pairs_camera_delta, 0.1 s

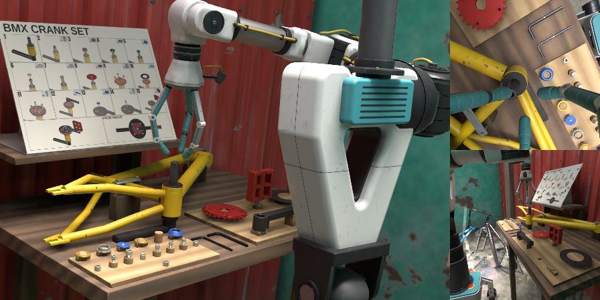R -104 3 1499, -11 97 23, -23 20 -95, 36, tips 0 -26 198, 21 12 198, -21 12 198. Base. Camera 531, 11 -97 -22

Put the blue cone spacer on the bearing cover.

position x=+6 y=+46 z=-24 rotation rx=-1.0 ry=+3.4 rz=+0.3 grip=+7 thumb thumb_x=+0 thumb_y=-2 thumb_z=+1 index index_x=+4 index_y=+2 index_z=+1 middle middle_x=-4 middle_y=+3 middle_z=+1
